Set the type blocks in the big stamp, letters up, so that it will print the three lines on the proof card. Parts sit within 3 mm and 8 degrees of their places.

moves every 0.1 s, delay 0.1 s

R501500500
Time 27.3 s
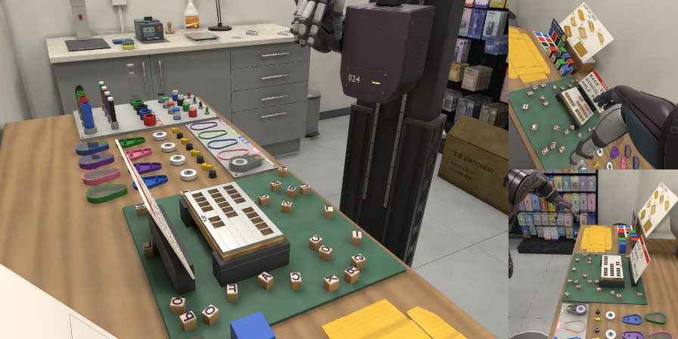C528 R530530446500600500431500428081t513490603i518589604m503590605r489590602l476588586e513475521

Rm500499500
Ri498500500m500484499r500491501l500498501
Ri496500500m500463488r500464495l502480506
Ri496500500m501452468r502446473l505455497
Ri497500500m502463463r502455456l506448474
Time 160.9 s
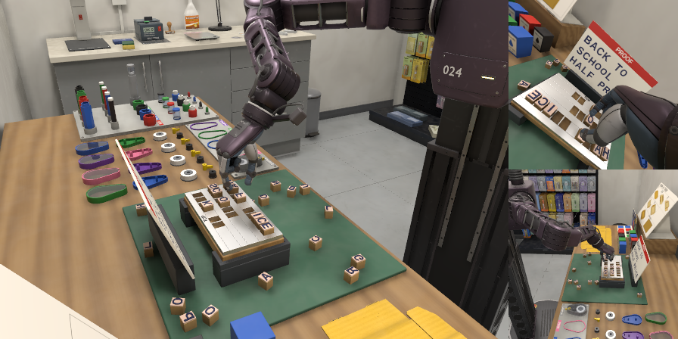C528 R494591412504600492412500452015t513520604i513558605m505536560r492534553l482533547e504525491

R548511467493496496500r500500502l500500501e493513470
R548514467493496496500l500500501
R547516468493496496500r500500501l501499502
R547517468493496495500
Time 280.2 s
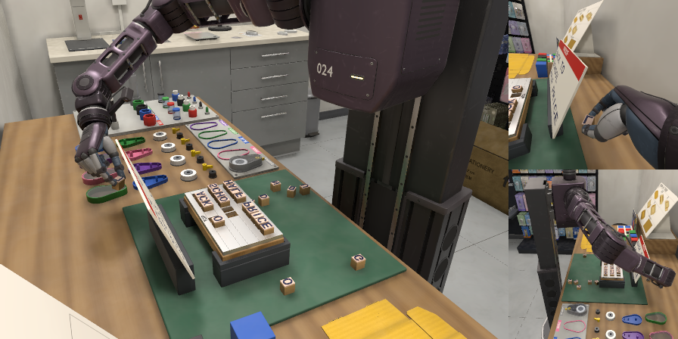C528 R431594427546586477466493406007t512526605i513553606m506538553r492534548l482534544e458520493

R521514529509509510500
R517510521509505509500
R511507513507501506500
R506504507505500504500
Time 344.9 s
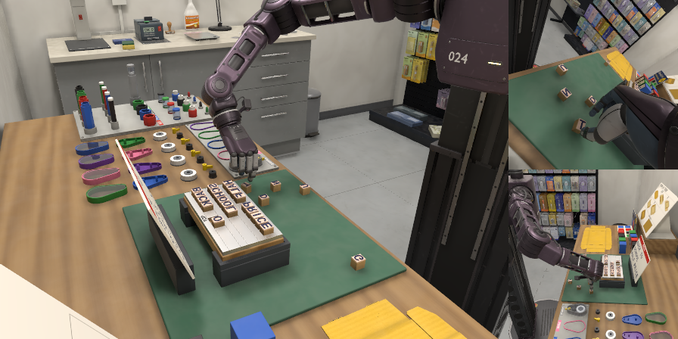C528 R492608455500600500556500417012t512522605i513557605m506537562r491534555l482533549e516525509

R501493500500491500500
R501496500500488500500e495499493
R500501499500488500500
R500504499500490500500
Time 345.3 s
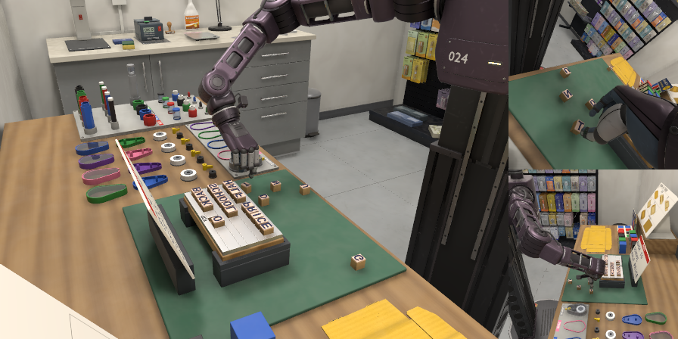C528 R492606455500600500566500425012t512522605i513557605m506537562r491534555l482533549e514525507

R501505500
R502504500
hold
hold
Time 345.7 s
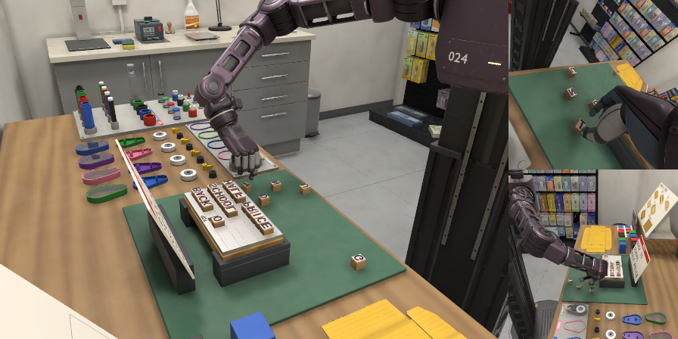C528 R492607455500600500571500430012t512522605i513557605m506537562r491534555l482533549e514526505

hold
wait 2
R500505499500499500500t500498500i499502500
R500510499
R501513499i500501500
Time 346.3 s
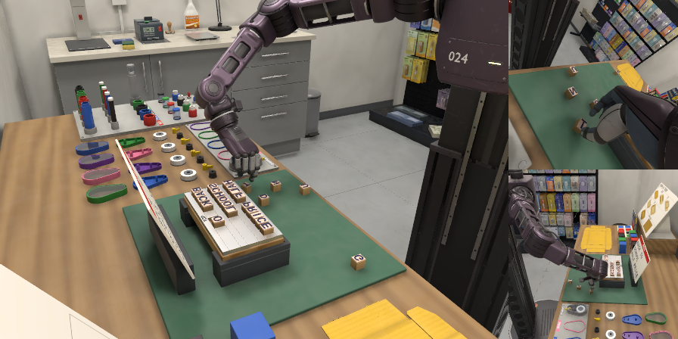C528 R492609455500600500572500430013t512521605i513557605m506537562r491534555l482533549e514526505

R501513499
R501510499
R501506500
R501503500
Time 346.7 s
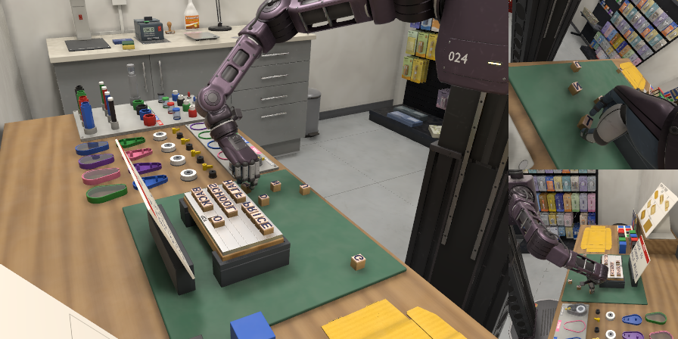C528 R492614455500600500572500431015t512520605i513558605m506537562r491534555l482533549e513529503

R501501499
hold
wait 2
Rt500506500i500495500
hold
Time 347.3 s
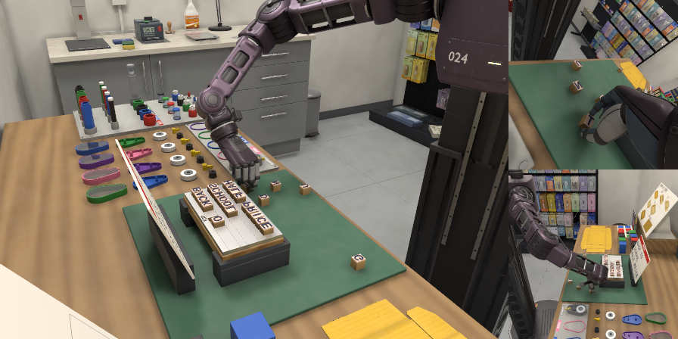C528 R492614455500600500572500431015t512520605i513558605m506537562r491534555l482533549e513530502

Rt500506500i500495500
Ri500497500
Rt501505498i501495498
Rt501510497i501490497m500500498r500500498l501500499
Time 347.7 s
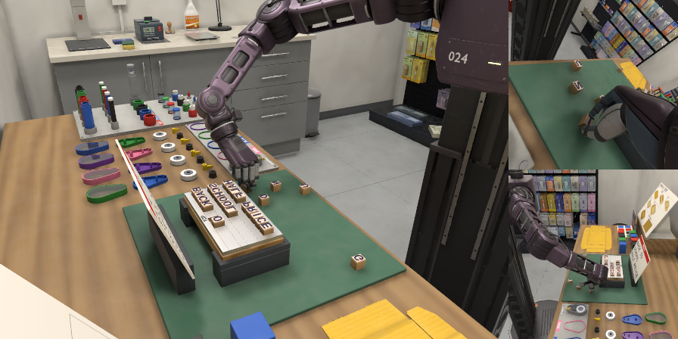C528 R492614455500600500572500430009t512524605i513555606m506537562r491534555l482533549e513530502

Rt501514495i502486495m500500497l501500498
Ri502487496r500500497
Rm500500497l501500498
Rr500500498l501500498
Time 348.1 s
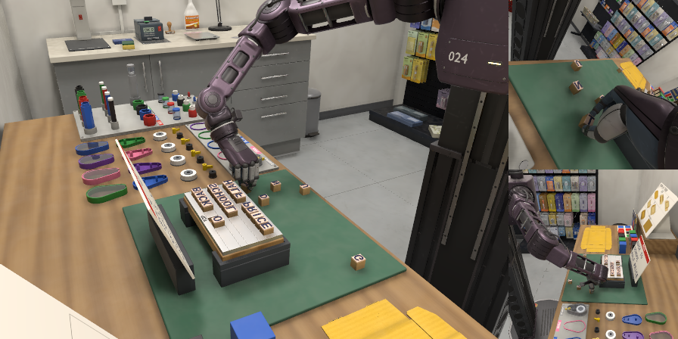C528 R492614455500600500572500430007t512526604i513553605m506537559r491534553l482533547e513530502

Ri502487496m500500497r500500498
hold
R501495500m500500497r500500498l500500498
R501487499
R501480497501503500500
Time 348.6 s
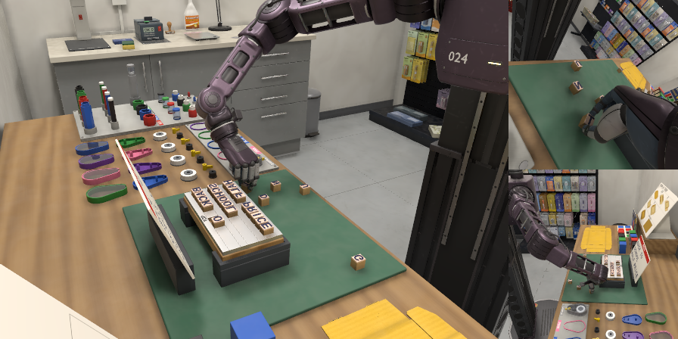C528 R492614455500600500572500430007t512526604i513554605m506537556r492534551l483533546e513529503

R499476493502509500500m500501498r500501498l500501499
R497474486503517500500
R495475481505523499500
R494476477505528498500
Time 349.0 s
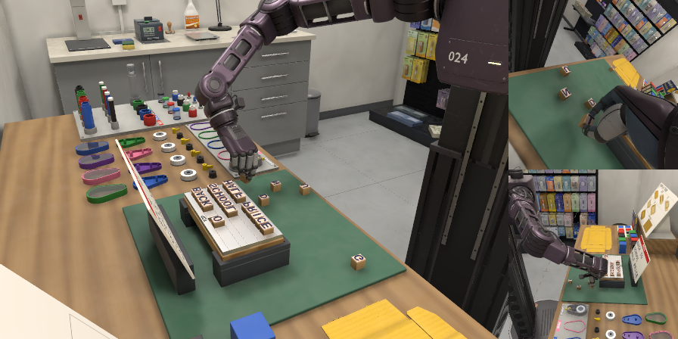C528 R491604451500600503560502420007t512526604i513554605m506538553r492534549l482534544e514524507

R493477476505530498500t502512497r500501499l500501499
R493479475505531497500e499489501
R494482475504530497500e496490496
R493486473504531496500
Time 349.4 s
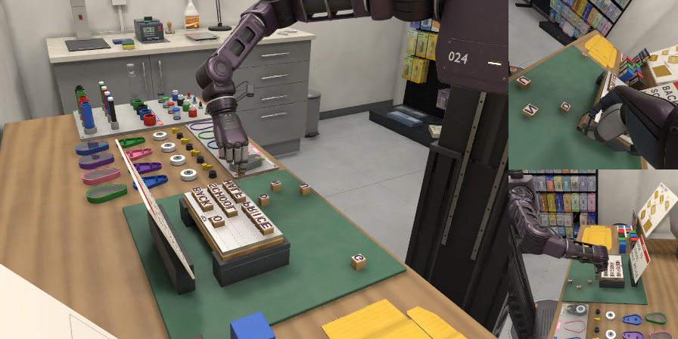C528 R488595442506599509523507403007t513526604i513553605m506538553r492535548l482535543e514520507

R492491470504532496500
R491495468504533495500
R490498467503533495500
R490499466502533495500
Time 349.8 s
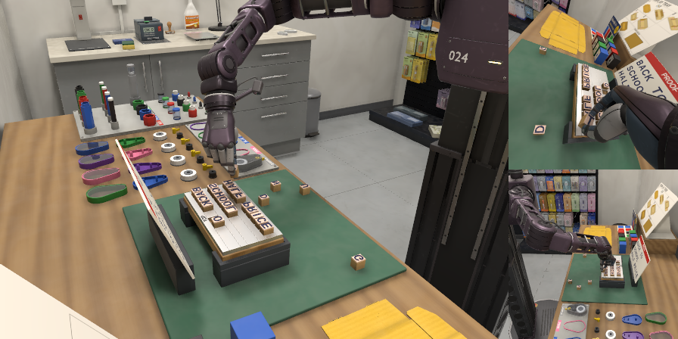C528 R485592432515598510486512402007t513526604i513553605m506538553r492535548l482535543e511519503

R490500466502534495500
R490499467501534494500
R490500467500534494500
R491500469500533495500
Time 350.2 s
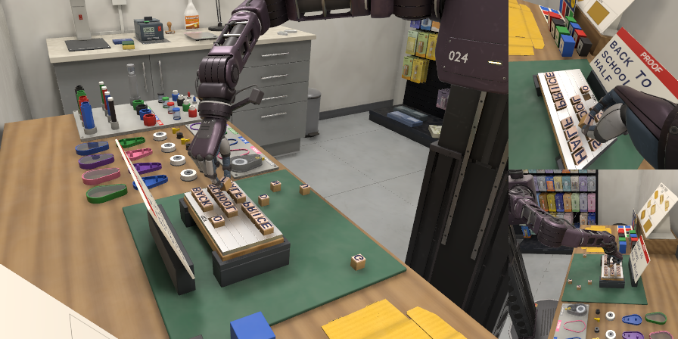C528 R481592419526597503445517418007t513526604i513553605m506538553r492535548l482535543e507520493

R492500471500530495500e492499474
R494500477499524496500e494500478
R496500483499518497500
R498501490499512499500
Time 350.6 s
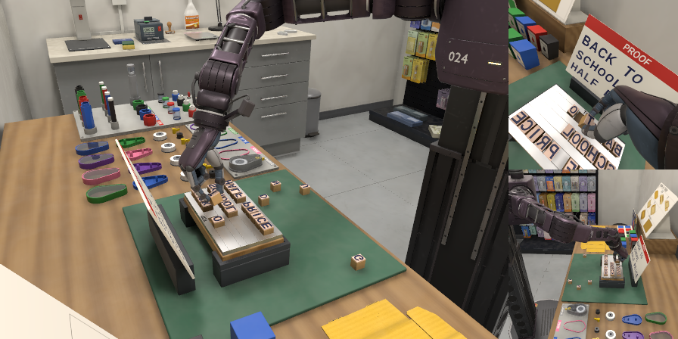C528 R477592406532594490418522448007t513526604i513553605m506538553r492535548l482535543e503520482

R499502495500506500500
R501502498500502500500
hold
hold
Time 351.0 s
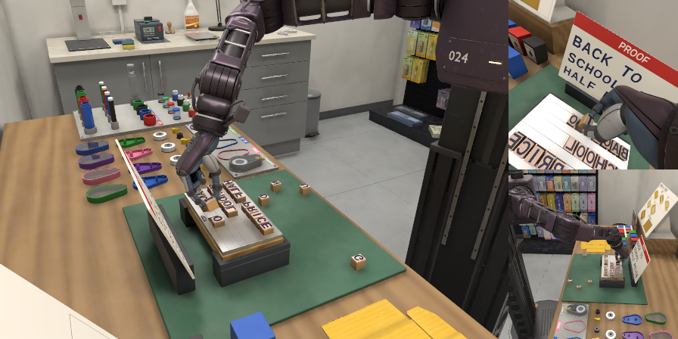C528 R477593404532594487414523455007t513526604i513553605m506538553r492535548l482535543e503521480

R501500500
hold
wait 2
R502504500500501501500
R503509500
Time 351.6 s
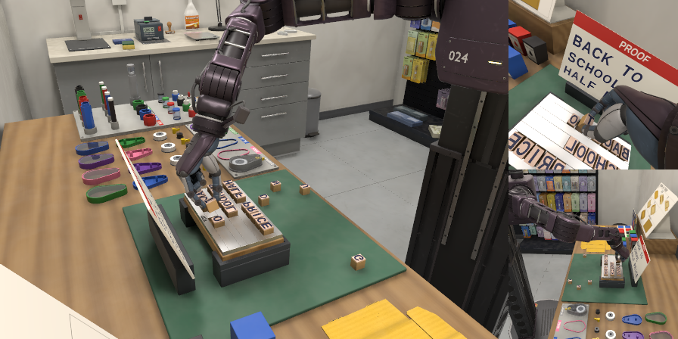C528 R476593404532594487414523455007t513526604i513553605m506538553r492535548l482535543e503522480

R504510500
R504508499
R503506499
R501504499
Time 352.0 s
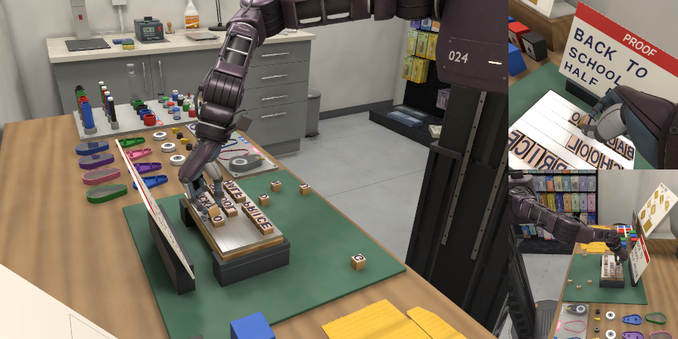C528 R477597404531594486413522455007t513526604i513553605m506538553r492535548l482535543e503523480

R498502501
R497501501501500502500
R501501500505500510500
R506502498509500519500
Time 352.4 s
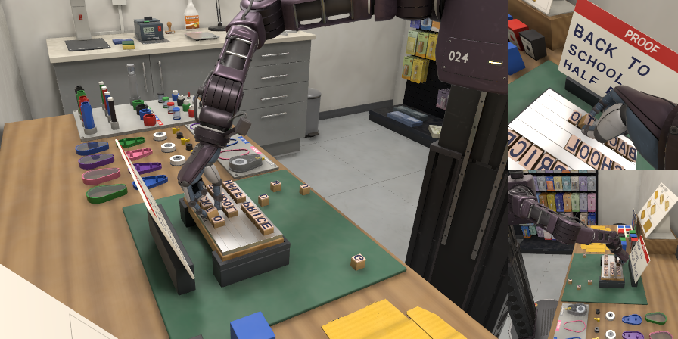C528 R476598404529595487413521456008t513525605i513553605m506538553r492535548l482535543e503524479

R508503497510500523500
R508503496508500521500
R506503497505500513500
R503502499502500506500
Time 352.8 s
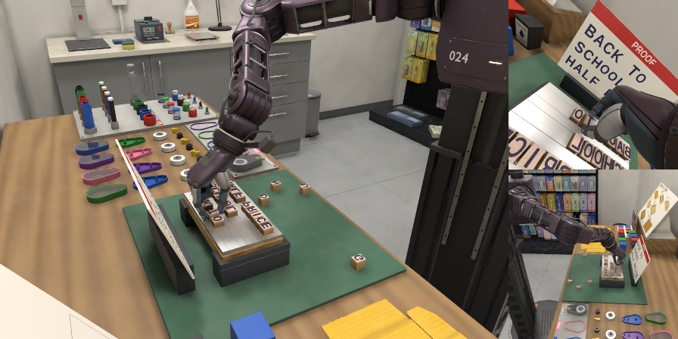C528 R478599404502600499410501457008t513525605i513553605m506538553r492535548l482535543e503527476

hold
hold
hold
R501500499t501507498i501494498
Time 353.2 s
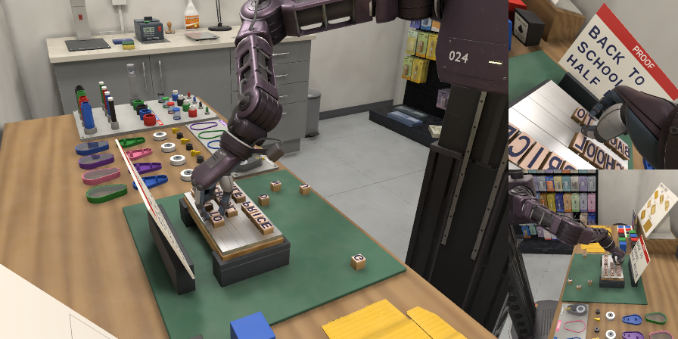C528 R478600404499600500410499457008t513525605i513553605m506538553r492535548l482535543e503527475

R500500499t501500500i500499500
Rt500498500i500502500
Rt500496500i500504500
Ri500504500
Rt500497500i500502500
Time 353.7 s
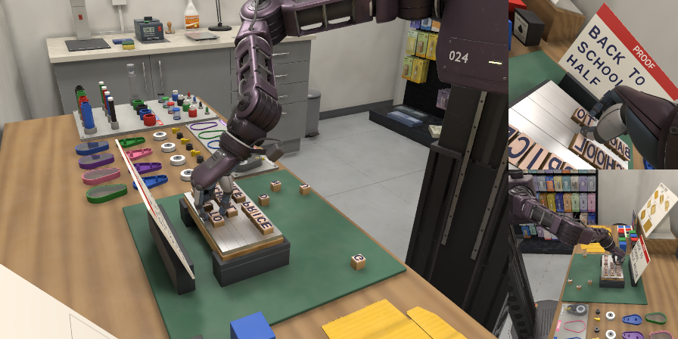C528 R478600404499600500410499457012t513523605i513556605m506538553r492535548l482535543e503527475

Rt500497500i500501500
R502495500t500497500
R502486500
R499476505498499501500t500497500e499485512
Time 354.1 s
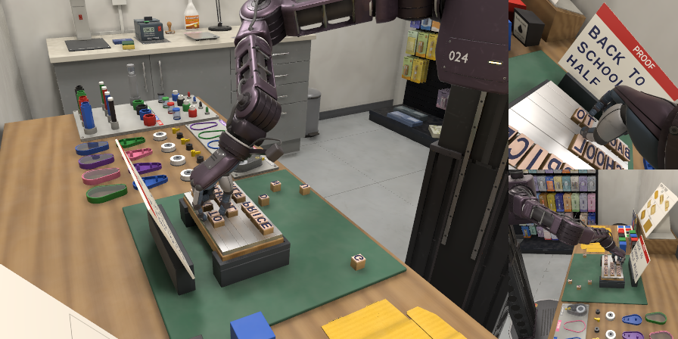C528 R478599404499600500410500457014t513521604i513557605m506538553r492535548l482535543e503526476

R496468513496496503500t500499500m500499503r500499502l500500502
R493464523493493505500m500500505r500498503l500499503
R490463531490490506500t500501500i499501500r500499505l500498505
R490468531490491506500m499500505
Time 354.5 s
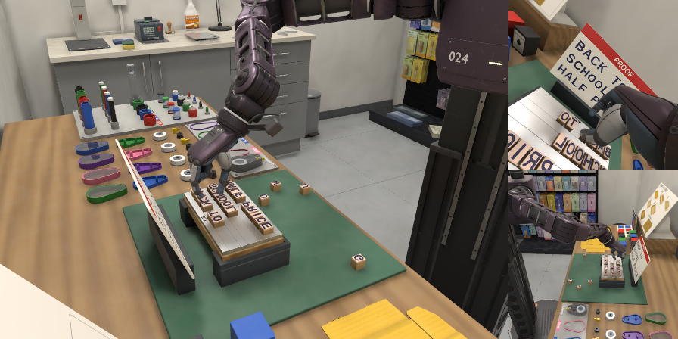C528 R476586409495600493413492451016t513519604i513557605m506537556r492534550l482534545e505519490

R493476524492492505500m499499504r500499503l500500503
R496484515495495503500r500500502l500500501
R497491508497497502500m500500503r500500502l500500501
R499495504l501499502
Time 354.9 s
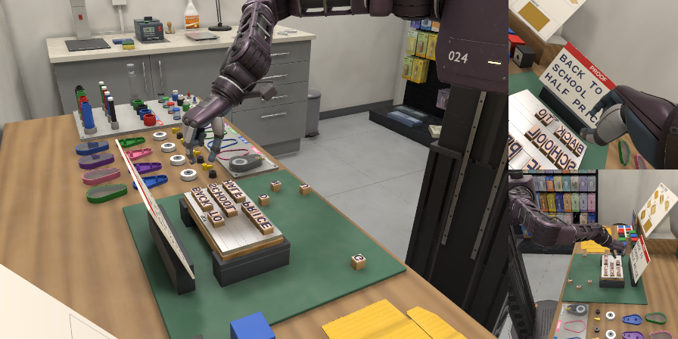C528 R472578418490598483419482445015t513520604i513558605m505537561r492533554l482533548e510517502

R500498501l501500501
Rr500500501
hold
hold
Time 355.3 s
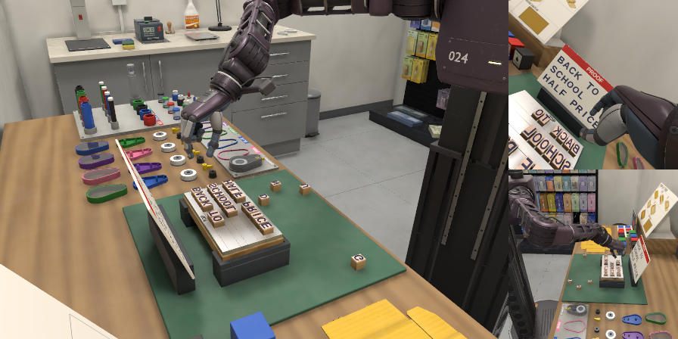C528 R472577419489598482419481444015t513520604i513558605m505537562r492534555l482533550e511517502

hold
hold
hold
hold
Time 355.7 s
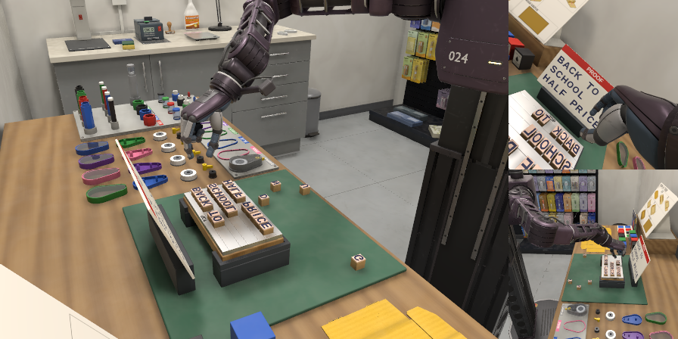C528 R472577419489598482419481444015t513520604i513558605m505537562r492534555l482533550e511517502

hold
hold
hold
hold
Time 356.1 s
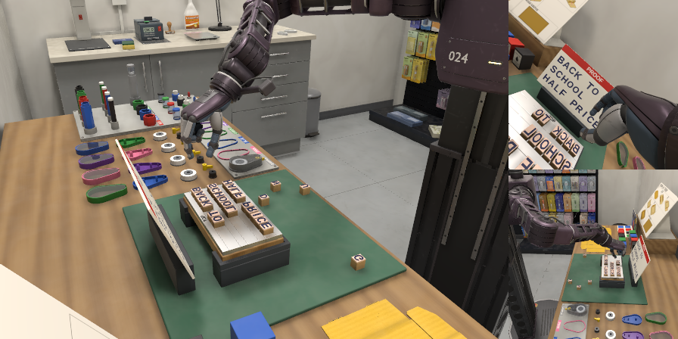C528 R472577419489598482419481444015t513520604i513558605m505537562r492534555l482533550e511517502

done
